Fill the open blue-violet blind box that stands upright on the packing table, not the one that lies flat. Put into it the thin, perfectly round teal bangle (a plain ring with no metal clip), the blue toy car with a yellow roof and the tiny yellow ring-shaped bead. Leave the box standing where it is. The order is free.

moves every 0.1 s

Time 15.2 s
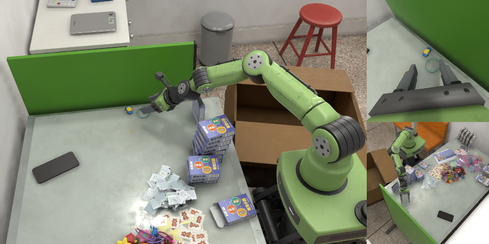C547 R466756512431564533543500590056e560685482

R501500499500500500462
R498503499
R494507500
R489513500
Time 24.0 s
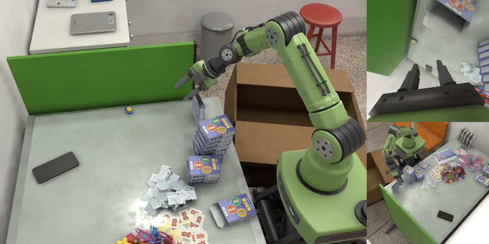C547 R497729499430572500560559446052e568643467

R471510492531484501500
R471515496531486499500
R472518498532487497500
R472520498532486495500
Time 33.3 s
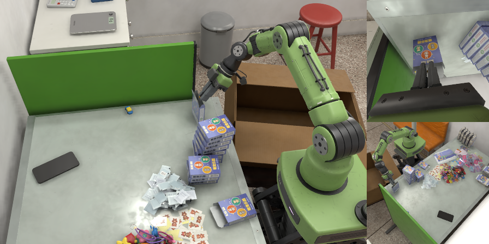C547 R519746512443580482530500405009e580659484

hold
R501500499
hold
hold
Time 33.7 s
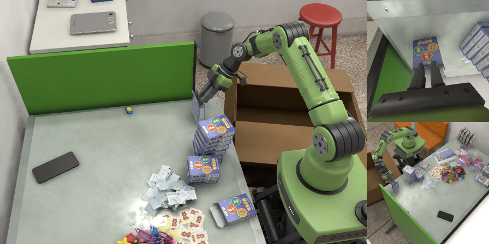C547 R519747512443580482530500405018e580659485

hold
hold
hold
hold
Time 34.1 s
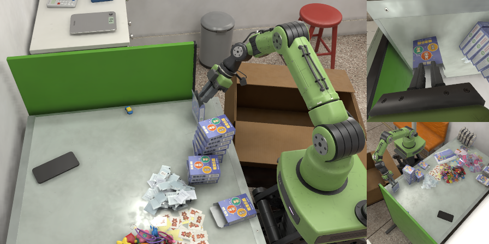C547 R519747512443580482530500405018e580659485

hold
R502492500
R506485500
R514476494500500502500
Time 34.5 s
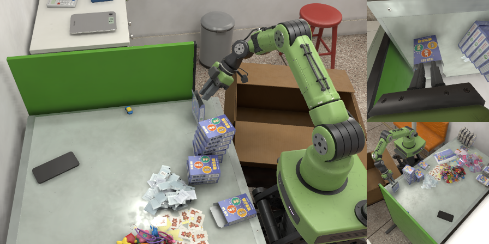C547 R521743512443580482530500405018e581657484

R523471486499499504540
R532472475498498506540e527470489
R537477464497497509540
R535481456496496512540
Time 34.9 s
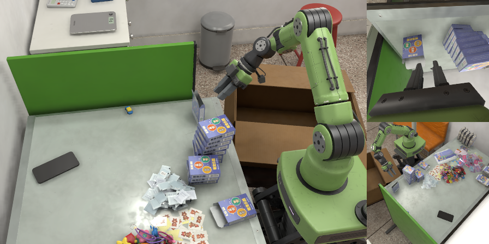C547 R535732500435573478532500405034e591645480

R531482452494496515540
R522485450492495519540
R514487451491495522538
R511492457493496520500
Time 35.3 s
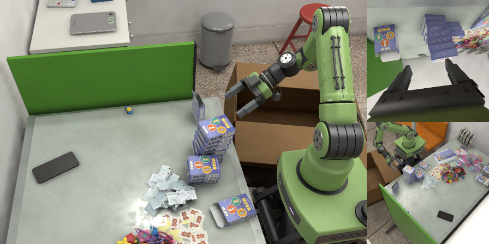C547 R543727482421553468537500407085e603644480

R510496465495497515500
R508498475496498509500
R505499484497498505500
R503499491
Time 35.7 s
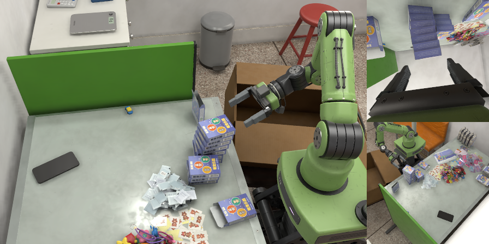C547 R547726471415538463540500408094e609649484

hold
R500499499500500500500
hold
R499500500
R498502499
R495504497
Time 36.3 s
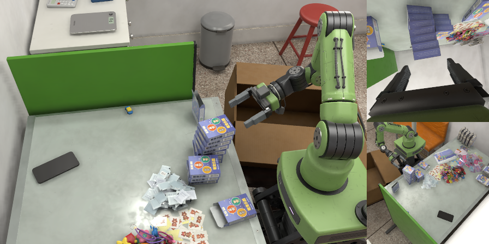C547 R546727470415538463540500408094e609650484

R491508495
R487511493
R486511492
R486509493500500500500
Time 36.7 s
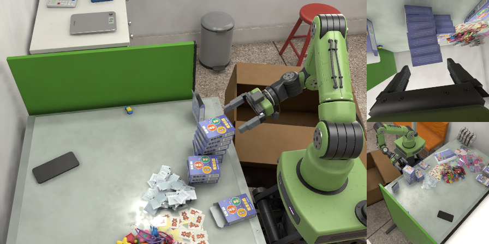C547 R541731468415538463540500409094e606654487

R488506494
R491503496
R494501497
R496500498
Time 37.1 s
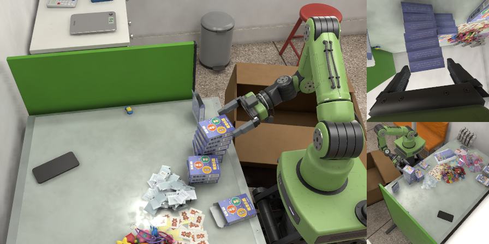C547 R537733466415537462541500409094e602656488

hold
R500499499
R501499499500500500481
hold
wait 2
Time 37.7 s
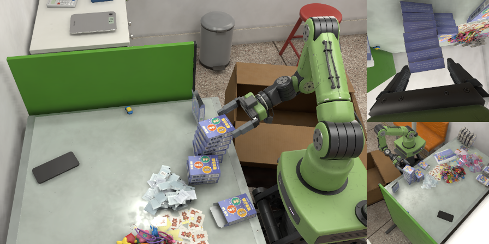C547 R537733466415537463540500409094e602656488

hold
hold
hold
hold
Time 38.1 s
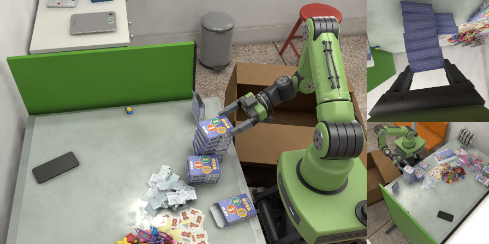C547 R537733466415537462540500409077e602656488

R500493499500500500496
R498486500499501500500
R491480502493505497500
R483477505485511494500
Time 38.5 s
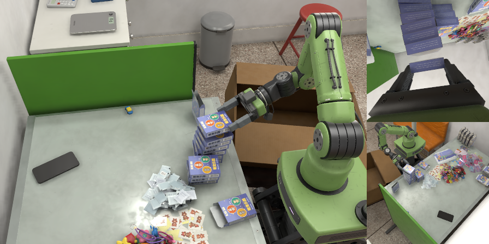C547 R534727467415538464535492407077e601652485

R475481507478516492500
R470486509474519491500
R468491509472520491500
R468493509472520492500
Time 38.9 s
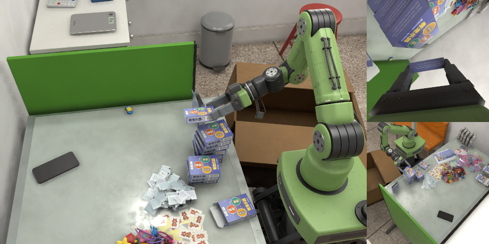C547 R521722470411538474506453412077e594646481

R468495509471521493500
R468496510471521493500
R469498509471521494500
R469499509471521495500
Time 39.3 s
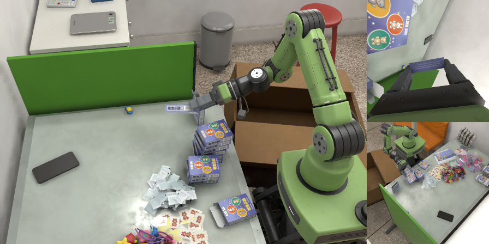C547 R507721474409538485476421443077e585646478

R469501509470521495500
R470503509470520496500
R470505509470520497500
R471507509470520498500
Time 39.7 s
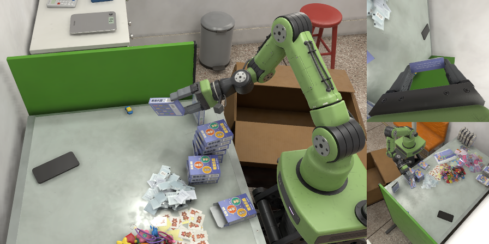C547 R493723478408540494461408492077e576647475

R472510508469520499500
R472512508469520499500
R473515508470520499500
R473516508470520500500
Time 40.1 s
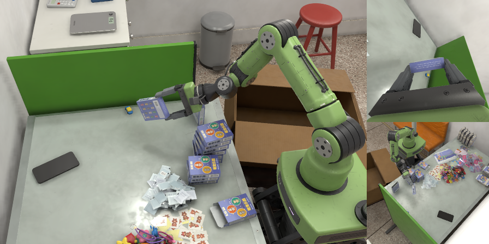C547 R481728481409541503465417544077e567651474

R473517510470520501500
R473518512470521502500e485521502
R472518515471521502500
R472516518472522503500
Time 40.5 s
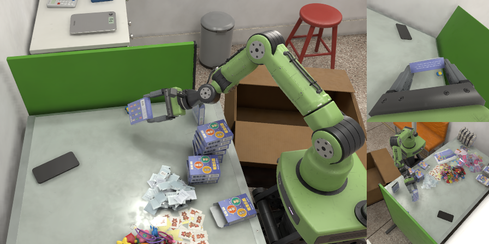C547 R468736486410542512486446583077e560660474

R472514521473523504500
R472514525475523505500
R472513529477524505500
R472512529479523505500
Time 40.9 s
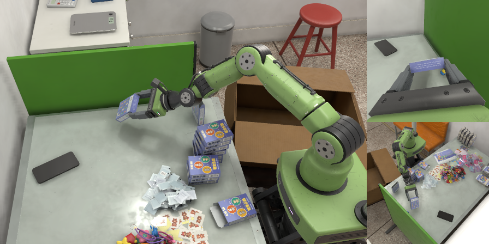C547 R454742497413542526519480596077e553671473

R477510527482521505500
R482507523486517504500
R489504517491512503500
R494503510495507502500
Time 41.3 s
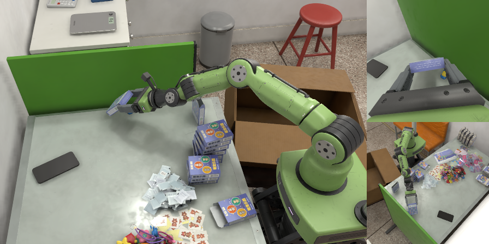C547 R447745506418544536540499592077e548682471

hold
hold
hold
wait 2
R502499500
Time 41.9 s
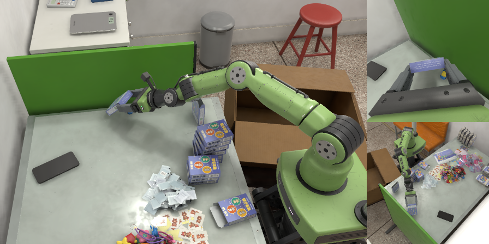C547 R446745506418544537541500591077e547683471

hold
hold
R501498500
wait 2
R501502500
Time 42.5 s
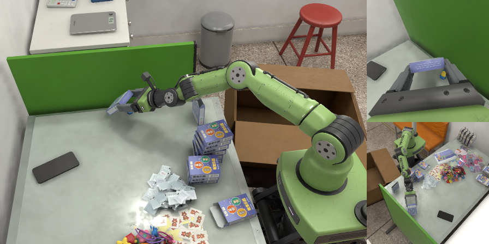C547 R446745507418544537541500591077e547683471

R500506501
R499511503
R499514504
R500515503
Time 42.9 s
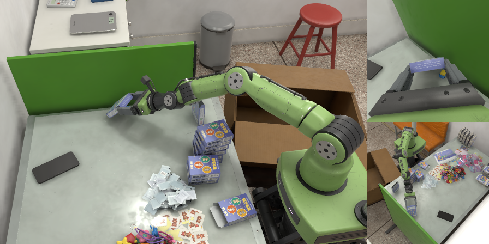C547 R446751508418544537541500591077e546689470

R500512503
R500508502
R500504501500501500500
R503500501
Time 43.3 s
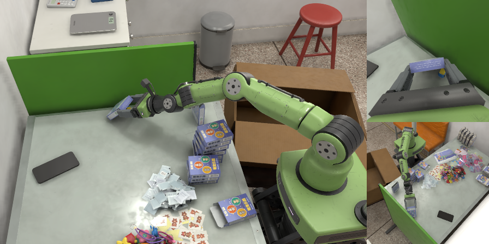C547 R445755509418544537542500591077e545694470

R506499500499500499500
R510497501499500498500
R513496502498500496500
R517495502498500495500
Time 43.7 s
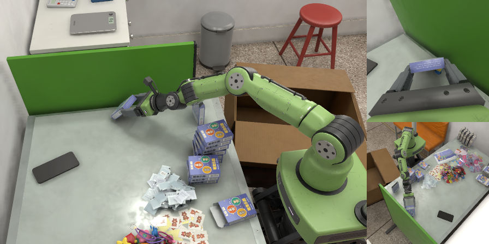C547 R450754510420548537542500591077e547690472

R519496502497501495500
R519496500497502495500
R518496496498503495500
R517496493498505495500
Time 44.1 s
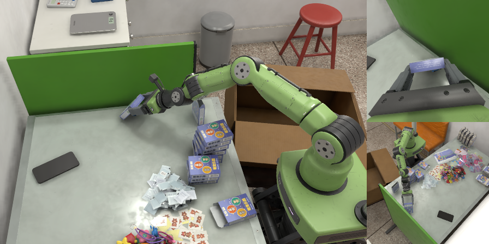C547 R457753509426555538545500589077e551682474

R516497491497506495500
R516497491497506496500
R516497491498506496500
R514497492498505496500
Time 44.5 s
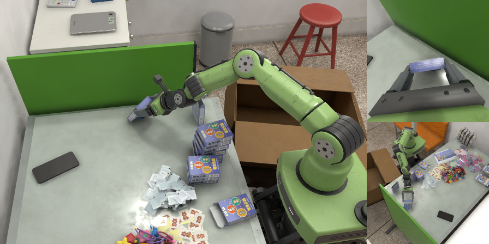C547 R463753506432561541552500585077e552675473

R512498492498505496500
R509498494
R505498496499502499500
R503498499
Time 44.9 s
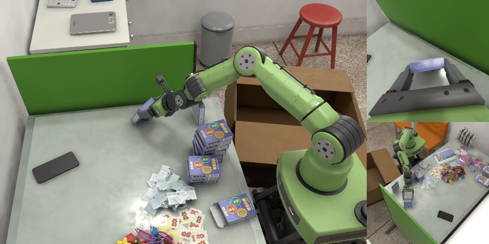C547 R467752504437564543557500582077e552672472

hold
hold
hold
R501492499
R502484499501499499500
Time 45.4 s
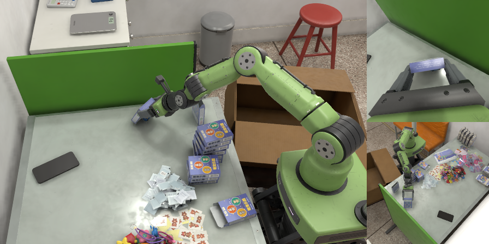C547 R467752504437564543557500582077e552671472

R505478498506492497500
R509476496511483494500
R513479494516475493500
R515484493519471492500
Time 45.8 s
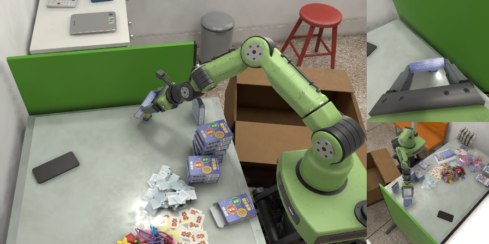C547 R470743502432563538536483592077e557662472

R516489492521470492500
R516492492521469492500
R517493492522469493500
R518493492523470495500
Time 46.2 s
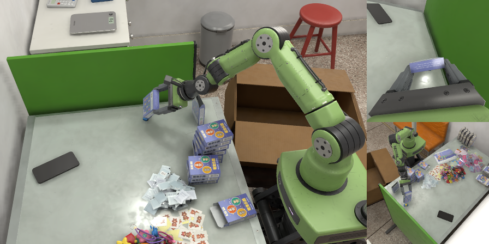C547 R477739499425560526491452587077e564656474

R518492491524470496500
R519492490525470497500
R521491490525471498500
R522489489525472499500
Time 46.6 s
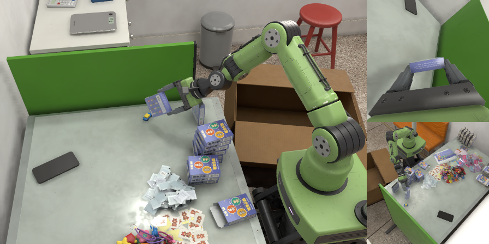C547 R485736495419557513457427552077e571652477

R522489489526472500500
R523488488527472501500
R525487487528473502500
R526487486528474502500
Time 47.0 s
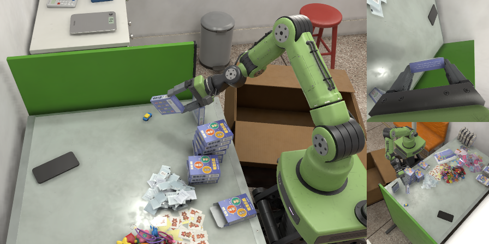C547 R495731491415553501447415500077e579649478

R527486486528475503500
R527486485528475504500
R528487484528475506500
R528489483528475507500
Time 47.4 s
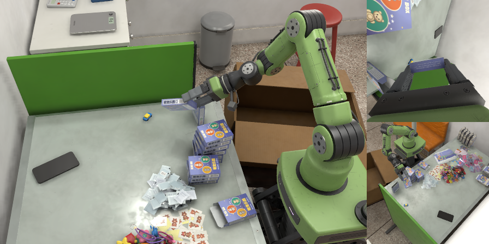C547 R507726484413549490463423448077e587645479

R529491483528476507500
R530492482528476508500
R531494480528476509500
R531495479527476510500
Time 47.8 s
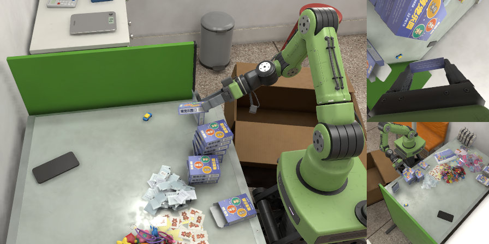C547 R518723478413544480492446416077e596644480

R531497479526477511500
R531500479525478511500
R527501480521482510500
R521501483517485509500
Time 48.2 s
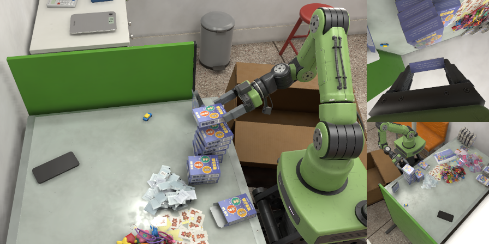C547 R532722469414539467530486406077e604645481

R515501488512489506500
R509501493507494504500
R504500497503497502500
hold
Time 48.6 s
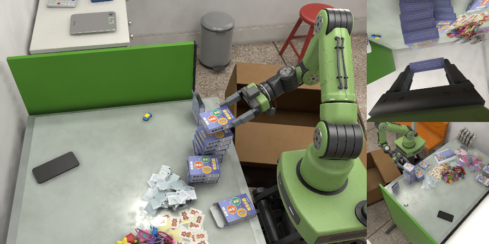C547 R537722466415537463540500408077e607646482

R500499499
hold
R500500499
R500503499
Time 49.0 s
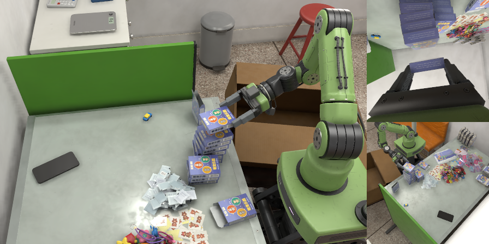C547 R537723466415537462541500409077e606646482

R500507500
R500511500
R501513500
R501514499
